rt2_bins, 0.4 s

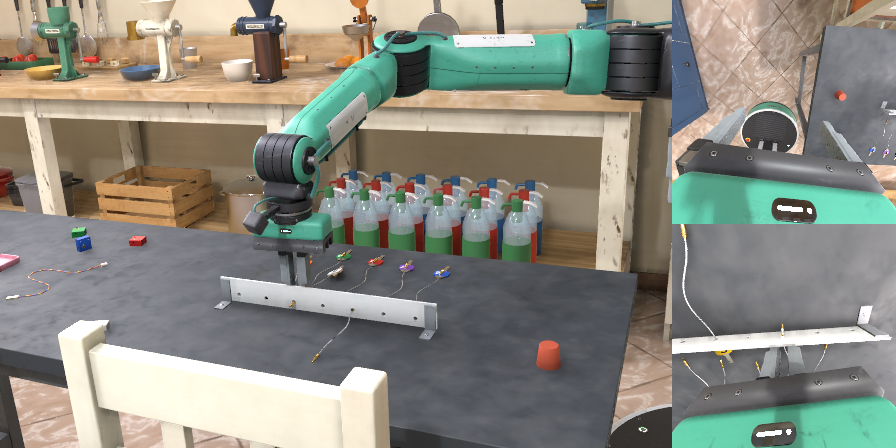R 618 -610 28, -2 -1 -100, 23 -97 0, 11. L 622 -32 242, 0 0 -100, 0 -100 0, 110. Camera 1494 23 506, -80 -51 -33, -52 85 -6

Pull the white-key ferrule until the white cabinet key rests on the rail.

0 127 128 136 128 128 128 218 128 128 128 128 128 128 0
